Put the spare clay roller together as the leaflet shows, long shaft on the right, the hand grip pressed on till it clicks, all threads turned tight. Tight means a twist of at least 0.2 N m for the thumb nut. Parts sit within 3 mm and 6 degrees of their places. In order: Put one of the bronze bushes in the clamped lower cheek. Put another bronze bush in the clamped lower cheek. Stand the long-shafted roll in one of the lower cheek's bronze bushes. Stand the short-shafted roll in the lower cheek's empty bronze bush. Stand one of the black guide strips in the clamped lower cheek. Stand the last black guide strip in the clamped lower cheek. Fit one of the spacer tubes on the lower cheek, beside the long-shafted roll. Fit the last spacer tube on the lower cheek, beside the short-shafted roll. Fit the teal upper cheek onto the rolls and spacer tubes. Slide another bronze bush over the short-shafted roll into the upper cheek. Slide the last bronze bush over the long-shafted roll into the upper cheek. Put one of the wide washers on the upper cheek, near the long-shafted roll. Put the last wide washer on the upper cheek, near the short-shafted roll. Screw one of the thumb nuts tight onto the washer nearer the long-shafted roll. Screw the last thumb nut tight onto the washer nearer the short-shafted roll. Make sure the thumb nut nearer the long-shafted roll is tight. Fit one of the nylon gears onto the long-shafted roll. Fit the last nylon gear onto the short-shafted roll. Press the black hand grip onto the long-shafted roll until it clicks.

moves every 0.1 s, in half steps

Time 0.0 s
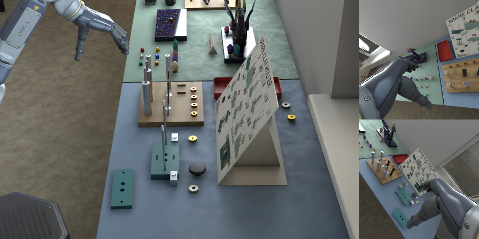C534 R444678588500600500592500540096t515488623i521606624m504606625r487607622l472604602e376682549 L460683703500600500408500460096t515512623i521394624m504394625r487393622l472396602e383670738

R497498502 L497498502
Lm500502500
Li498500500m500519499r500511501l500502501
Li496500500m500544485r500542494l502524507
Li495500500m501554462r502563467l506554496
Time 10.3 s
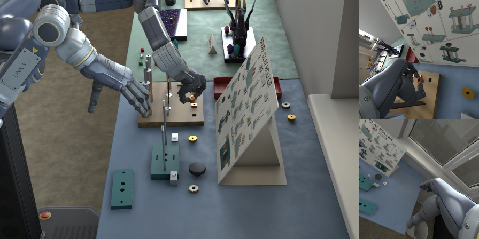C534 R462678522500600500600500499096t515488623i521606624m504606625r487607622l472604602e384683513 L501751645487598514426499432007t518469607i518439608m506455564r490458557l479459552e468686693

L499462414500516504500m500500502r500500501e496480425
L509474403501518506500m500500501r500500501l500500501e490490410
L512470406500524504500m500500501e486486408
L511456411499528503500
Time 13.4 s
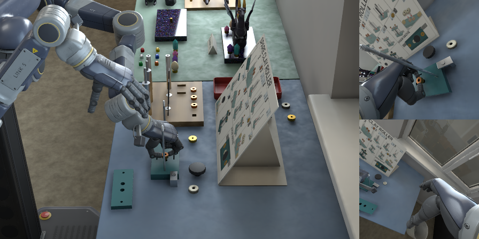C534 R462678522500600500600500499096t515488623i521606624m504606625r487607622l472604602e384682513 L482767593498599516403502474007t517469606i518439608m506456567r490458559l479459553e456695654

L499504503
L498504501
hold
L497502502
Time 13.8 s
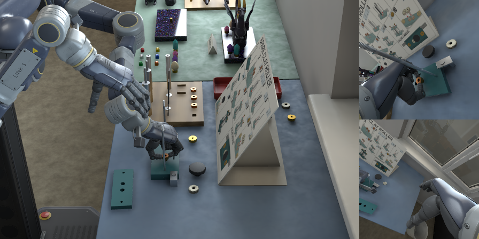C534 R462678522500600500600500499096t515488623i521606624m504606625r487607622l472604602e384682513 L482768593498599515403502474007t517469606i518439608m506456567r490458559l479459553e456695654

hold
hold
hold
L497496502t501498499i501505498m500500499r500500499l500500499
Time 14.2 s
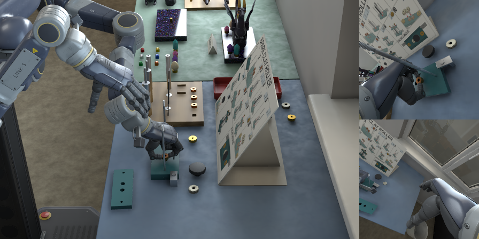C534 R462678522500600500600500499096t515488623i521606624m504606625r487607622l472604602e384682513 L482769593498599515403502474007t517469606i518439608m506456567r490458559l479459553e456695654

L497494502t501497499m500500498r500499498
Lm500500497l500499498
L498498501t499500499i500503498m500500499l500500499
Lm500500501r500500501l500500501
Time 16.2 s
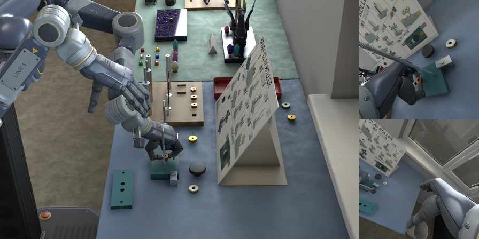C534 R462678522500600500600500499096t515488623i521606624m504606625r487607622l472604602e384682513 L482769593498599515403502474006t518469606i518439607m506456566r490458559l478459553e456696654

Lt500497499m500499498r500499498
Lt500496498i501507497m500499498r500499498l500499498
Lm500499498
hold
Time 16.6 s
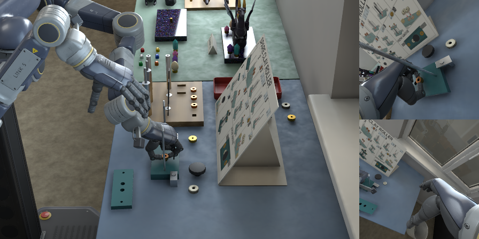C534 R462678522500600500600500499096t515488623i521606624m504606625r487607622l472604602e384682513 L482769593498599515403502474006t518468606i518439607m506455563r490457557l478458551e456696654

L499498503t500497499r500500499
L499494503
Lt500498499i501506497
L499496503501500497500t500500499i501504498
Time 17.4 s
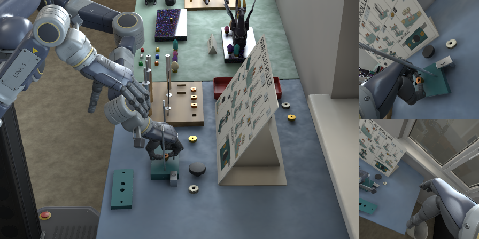C534 R462678522500600500600500499096t515488623i521606624m504606625r487607622l472604602e384682513 L482769593499599516403503474007t518469606i518439607m506456566r490458558l479459553e455695654

L498500504
Le500494496
L497500502
hold
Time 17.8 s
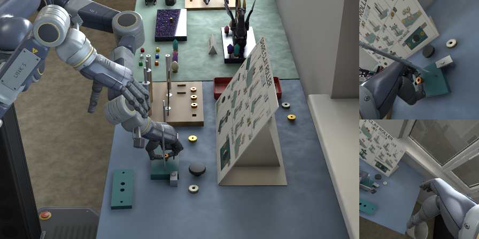C534 R462678522500600500600500499096t515488623i521606624m504606625r487607622l472604602e384682513 L482769593499599516403503474007t518469606i518439607m506456566r490459559l479459553e456695654

L497500499
hold
hold
L499500503
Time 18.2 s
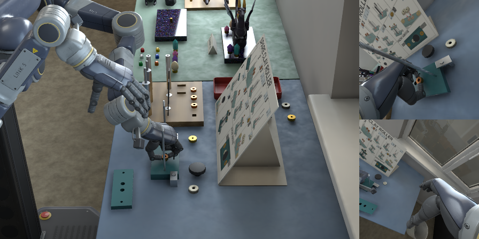C534 R462678522500600500600500499096t515488623i521606624m504606625r487607622l472604602e384682513 L482769593499599516403503474007t518469606i518439607m506456566r490459559l479459553e455695653

hold
L499500503
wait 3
L497502502i500502500
L497506502t500499500i500501500
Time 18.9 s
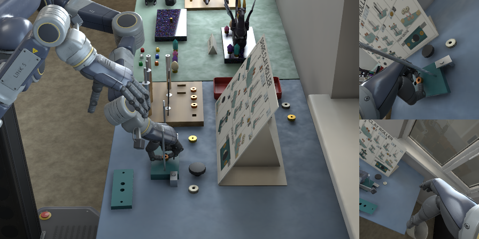C534 R462678522500600500600500499096t515488623i521606624m504606625r487607622l472604602e384682513 L482770593499599516403503474007t518469606i518439607m506456566r490459559l479459553e455695653

Lt500502500i500499500
Lt500504501i500497499
L499500503t500505500i500496499
hold
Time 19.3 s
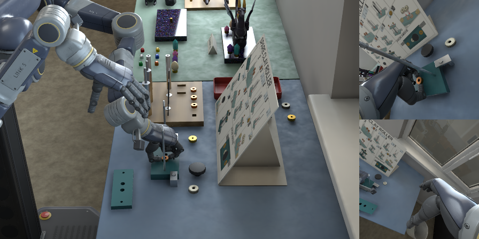C534 R462678522500600500600500499096t515488623i521606624m504606625r487607622l472604602e384682513 L482770593499599516403503474012t518473607i518436607m506456566r490459559l479459553e455696653

Li499497500m500500501r500500501l500500501
hold
L497492502t499501500
L497480502
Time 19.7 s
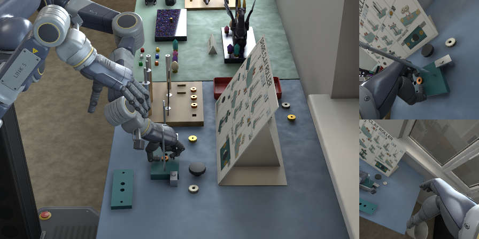C534 R462678522500600500600500499096t515488623i521606624m504606625r487607622l472604602e384682513 L482769593499599516403503474016t517475606i517433607m506456567r490459560l478459554e455695653

L501462502t499500500i500499500m500500502r500500502l500500501
L505440504t500499500m500501505l501502503
L513430510t501500500i500498500m500501505r500500503l500501503
L529432517t500501500m500500504l501501503e514462519
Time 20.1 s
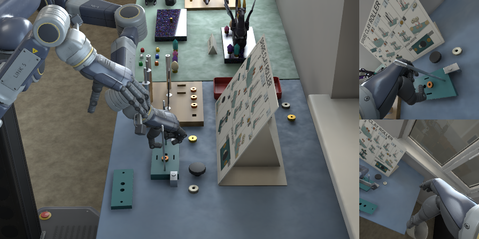C534 R462678522500600500600500499096t515488623i521606624m504606625r487607622l472604602e384682513 L484757594499599515403503474016t517475606i517432607m506457572r490459563l478460557e458690656

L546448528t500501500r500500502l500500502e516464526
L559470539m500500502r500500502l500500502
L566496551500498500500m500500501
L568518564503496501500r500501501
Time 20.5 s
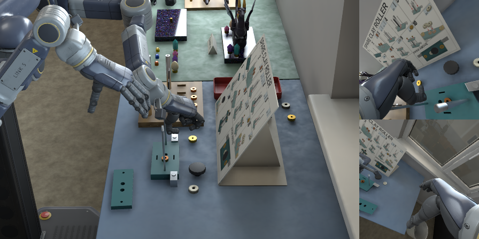C534 R462678522500600500600500499096t515488623i521606624m504606625r487607622l472604602e383682513 L498752603498599516404503473017t517475606i517431607m506457574r490459565l478461559e462685664

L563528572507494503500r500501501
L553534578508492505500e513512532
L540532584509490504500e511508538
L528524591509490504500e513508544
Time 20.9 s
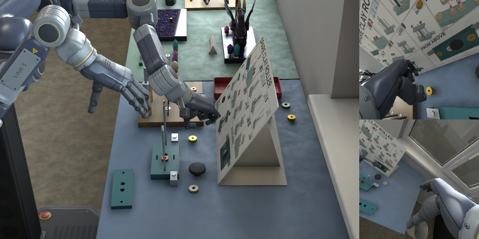C534 R462678522500600500600500499096t515488623i521606624m504606625r487607622l472604602e383682513 L509760621494597522406502467017t517475606i517431607m506457574r490460566l478460559e465688673

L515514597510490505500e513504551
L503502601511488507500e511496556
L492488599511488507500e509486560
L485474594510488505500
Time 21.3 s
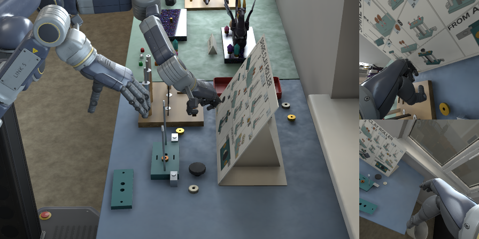C534 R462678522500600500600500499096t515488623i521606624m504606625r487607622l472604602e383682513 L509759643487595529409500459017t517475606i517431607m506457574r490460566l478460559e467687686

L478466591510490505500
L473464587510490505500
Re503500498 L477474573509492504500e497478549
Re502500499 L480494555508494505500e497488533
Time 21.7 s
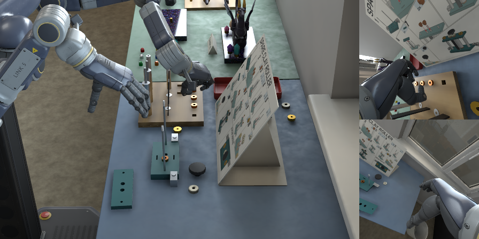C534 R462678522500600500600500499096t515488623i521606624m504606625r487607622l472604602e383682513 L504753660482592535412500453017t517475606i517431607m506457574r490460566l478460559e467682701

L485518537505494504500e498506515
L493544523504494502500e500524500
L496550512504496502500
L496538505
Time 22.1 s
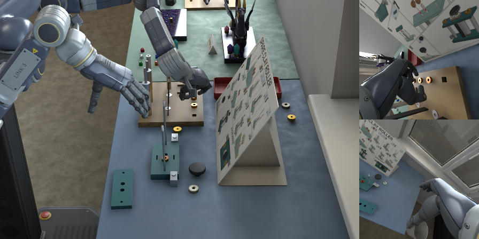C534 R462678522500600500600500499096t515488623i521606624m504606625r487607622l472604602e384683513 L503762664478591537413500450017t517475606i517431607m506457574r490460566l478460559e467685702

L498520501
L498508501
hold
hold
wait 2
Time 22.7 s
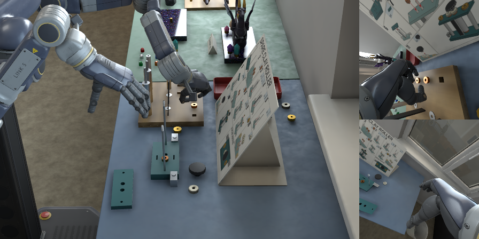C534 R462678522500600500600500499096t515488623i521606624m504606625r487607622l472604602e384683513 L503764664479591537413500450017t517475606i517431607m506457574r490460566l478460559e467687702

L498506501
L498516501
L498524501
L498524501t500496500i500504501
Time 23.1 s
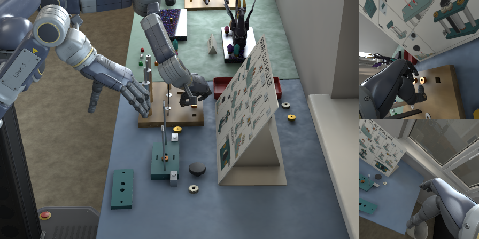C534 R462678522500600500600500499096t515488623i521606624m504606625r487607622l472604602e384683513 L503768664478591537413500450017t517475606i517431607m506457574r490460566l478460559e467689701

L498520501t500495500
L498514501i500505500
L498508501i501505500
Lt500498500i500505500
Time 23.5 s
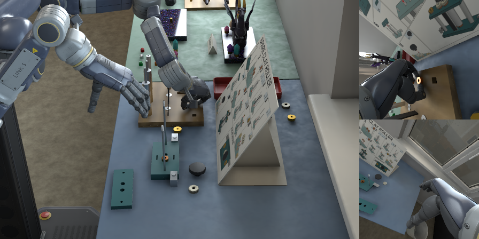C534 R462678522500600500600500499096t515488623i521606624m504606625r487607622l472604602e384683513 L503770664479591537413500450009t517471607i518437608m506457574r490460566l478460559e467691700

Lt500503500i501505500
Li501505501
Lt500499499i500501500
Lt500495499i500502499m500500498r500500499l501500499
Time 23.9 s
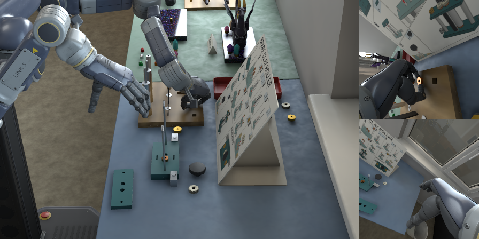C534 R462678522500600500600500499096t515488623i521606624m504606625r487607622l472604602e384683513 L504770664479591537413500450009t517472606i518439607m506457574r490460566l478460559e467691700

Lt501492497i501504497m500500497r500500497l501500497
Lt501494498m500500497
Lt501495498i501506498m500500497r500500497l501500497
Lm500500497r500500497
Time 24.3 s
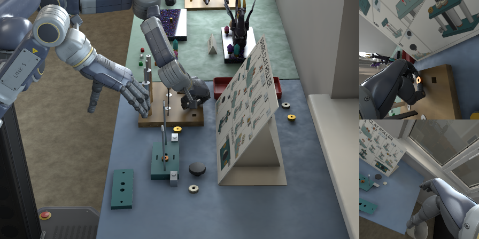C534 R462678522500600500600500499096t515488623i521606624m504606625r487607622l472604602e384683513 L503770664479591537413500450006t517469606i518439607m506456570r490460562l479460556e467692700

Lm500500497l500500498
Lm500500497r500500497l500500498
hold
Li501506498m500500497r500499497l500499498
L498500501
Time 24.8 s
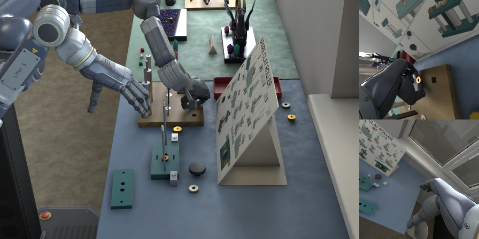C534 R462678522500600500600500499096t515488623i521606624m504606625r487607622l472604602e384683513 L503770664479591537413500450006t517468606i518439607m506456565r490459558l479460553e467692700

L498494501
L498484501m500499498r499499499l500499499
L498470501500502500500t500498499e501480502
L498456501500504500500t500500499i501504498r500499499e502468503
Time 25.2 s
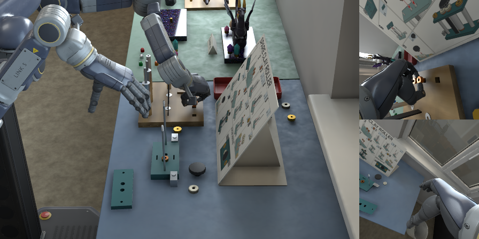C534 R462678522500600500600500499096t515488623i521606624m504606625r487607622l472604602e384682513 L503765664479591537413500451006t518468606i518439608m506455563r490458557l478459552e467689701

L497436495501508502500m500500501r500499500l500500501e501458506
Re502500499 L495420484500516504500t499500499i500503499m500500502r500500501e500454504
L496418467498520508500m500500503r500500502l501501502e500454496
L497434453499522510500e501466478
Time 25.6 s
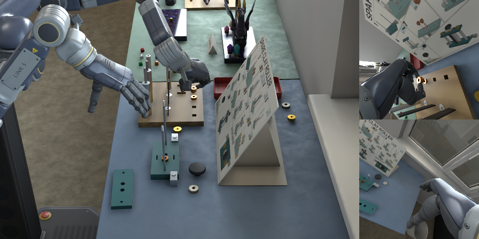C534 R462678522500600500600500499096t515488623i521606624m504606625r487607622l472604602e384683513 L503749659480590539408496462007t517469606i518439608m506456566r490458558l479459553e467679702

L499456430499526510500e502480454
L503476414497528511500e503494440
L504496404497530511500e500506432
L503510402495530508500e498514428
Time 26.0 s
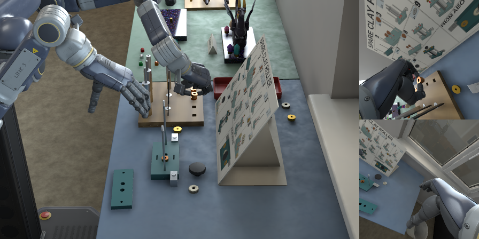C534 R462678522500600500600500499096t515488623i521606624m504606625r487607622l472604602e384683513 L504745639481589542402488483007t517469606i518439608m506455566r490458559l479459554e467677690

L502518405495530503500i501504498e496520428
L501520406496528500500t500498499e490520431
L494522405495528496500i501505498m500500499r500500499l500500499e488520430
L486522405495526491500t500497499m500500498r500499498l500499498e483516431
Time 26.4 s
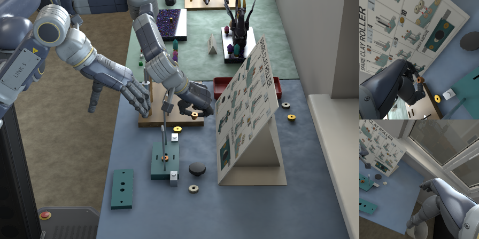C534 R462678522500600500600500499096t515488623i521606624m504606625r487607622l472604602e384682513 L504750617491590543401488505007t517469606i518439608m506455566r490458558l479459553e465681674

L475520410495522489500t500497498i501506497
L461516418497520488500t500496498i501507497m500500498
L443510438498518489500t500497498i501506497r499499499
L431508460498516489500t500500499i501504498
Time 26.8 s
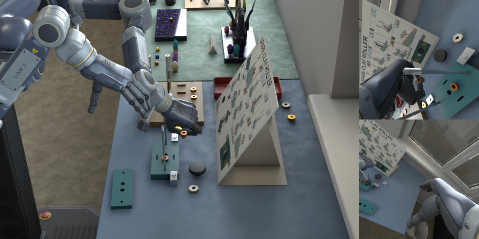C534 R462678522500600500600500499096t515488623i521606624m504606625r487607622l472604602e384683513 L494754601504591542402496520006t517468606i518439607m506455563r490457557l478458552e461684662

L431518484498514492500i501503499m500500501r500500501l500500501e495500489
L437530501499510494500m500500502r500501502l500501501
L458540507m500500503l501501502
L475546506500502500500
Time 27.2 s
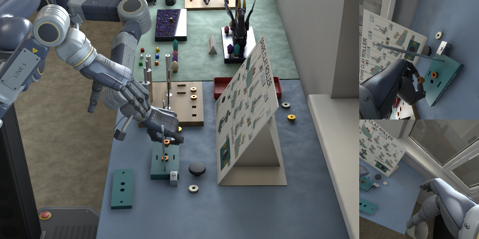C534 R462678522500600500600500499096t515488623i521606624m504606625r487607622l472604602e384683513 L484761600511591541403500526007t517469606i519439608m506456566r490458558l479459553e460686661

L490538504
L497524502
L499510503
hold
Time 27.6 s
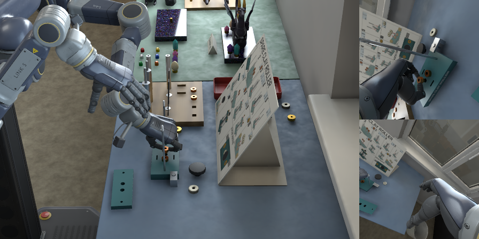C534 R462678522500600500600500499096t515488623i521606624m504606625r487607622l472604602e384683513 L483766600511591541404499526007t517469606i519439608m506455566r490458559l479459554e460690660

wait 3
L497500502
hold
hold
L498498501
hold
L498498501499500498500
L498500504500500496500
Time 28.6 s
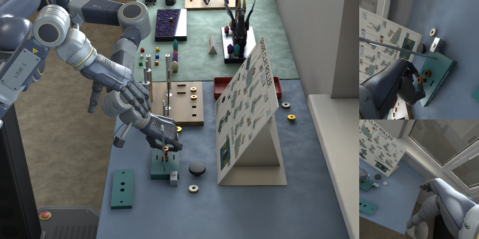C534 R462678522500600500600500499096t515488623i521606624m504606625r487607622l472604602e384683513 L483766600511591541404500526007t517469606i519439608m506455566r490458559l479459554e460690660

L498502504499500494500
L497502502496500493500
L497504502495500491500
L498506504
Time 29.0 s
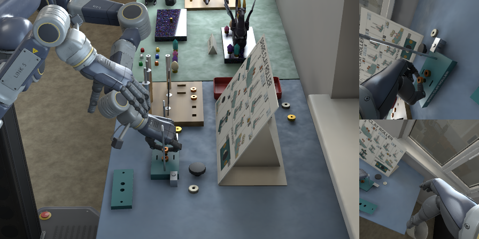C534 R462678522500600500600500499096t515488623i521606624m504606625r487607622l472604602e384683513 L483767600516591538404506526007t517469606i519439608m506455566r490458559l479459554e460691660

L498506504e498498497
L499504503
L498502501
hold
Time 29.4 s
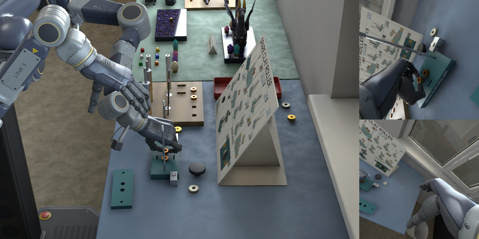C534 R462678522500600500600500499096t515488623i521606624m504606625r487607622l472604602e384682513 L483768601516591538404506526007t517469606i519439608m506455566r490458559l479459554e460691660

L498500501
hold
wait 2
L498504501t499500500i500502499
L499508503t501500500i500501500
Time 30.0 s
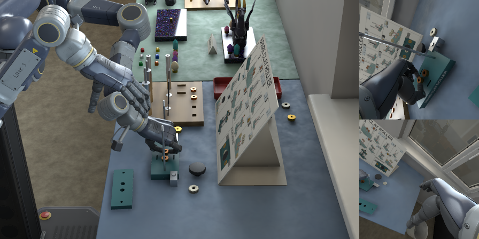C534 R462678522500600500600500499096t515488623i521606624m504606625r487607622l472604602e384682513 L483769600516591538404506526007t517470606i519439608m506455566r490458559l479459554e459691659

L498506504t500501500i500498500
Lt500503500i500497500
Lt500505501i500496499
Lt500505501i500496500
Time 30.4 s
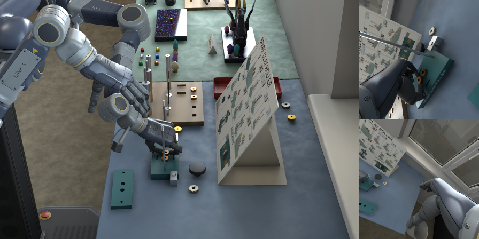C534 R462678522500600500600500499096t515488623i521606624m504606625r487607622l472604602e384682513 L483770601516591538404506526011t517472606i518436608m506455566r490458559l479459554e459692660

Lt500504500
L498498501t500503500
L498488501
L498472501t500502500
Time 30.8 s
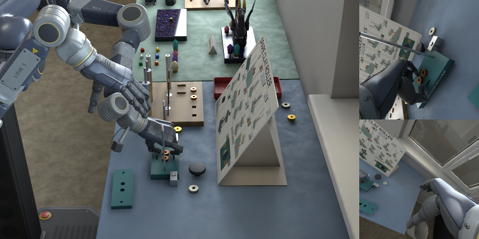C534 R462678522500600500600500499096t515488623i521606624m504606625r487607622l472604602e384682513 L483769600516591538404506526017t517476606i518433608m506455566r490458559l479459554e459691660

L504450500t500499500i499499500m500501503r500501503l500500502
L510432496t500498500m500501505r500501505l500501504e505460504
L517426494m500500505l500501504e504456502
L521428492m500500504r500501503l501501503e501464502
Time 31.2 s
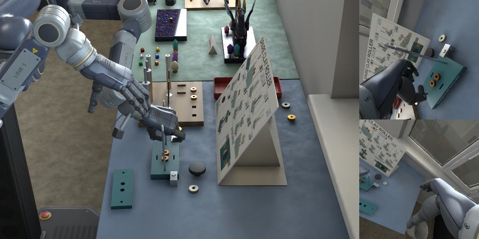C534 R462678522500600500600500499096t515488623i521606624m504606625r487607622l472604602e384683513 L485756599516591538404506526015t517475606i517432608m506456571r490459563l478460557e461684661

L507430500m500500503r500500502l500500502e502464508
L487432510r500500502e504464514
L478444514r500500502l500500501e503470512
L479460508e499480503
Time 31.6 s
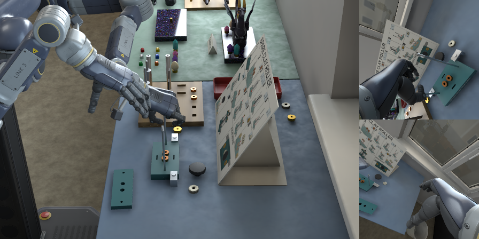C534 R462678522500600500600500499096t515488623i521606624m504606625r487607622l472604602e384683513 L485742600516591538404506526015t517474606i517432608m506456574r490459566l478461559e461676664

L486488504e499496498
L494512501e499508494
L497514502
hold
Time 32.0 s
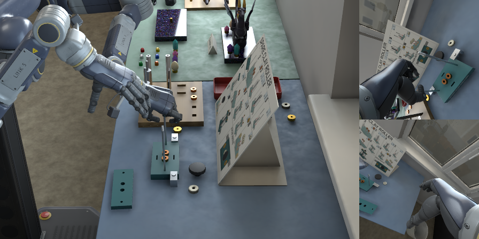C534 R462678522500600500600500499096t515488623i521606624m504606625r487607622l472604602e384682513 L483742600516591538404506526015t517474606i517432608m506456574r490459566l478461560e461676664

hold
hold
Lt500501502i500498502m500500501
Lt501506509i499491511m499499512
Lt500519517i501477517m498488533
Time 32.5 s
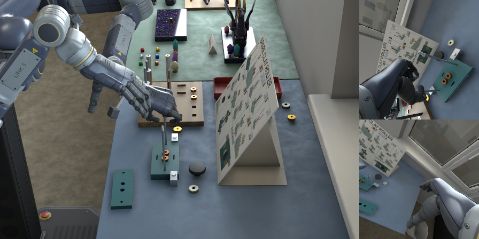C534 R462678522500600500600500499096t515488623i521606624m504606625r487607622l472604602e384683513 L483742601516591538404506526019t517476609i517429613m506457578r490459566l478461560e461676664

Lt499530515i504470513m499459546
Lt500530507i505476505m501445536
Lt499518501i505489500m502456517
Lt498508499i503495499m501474502
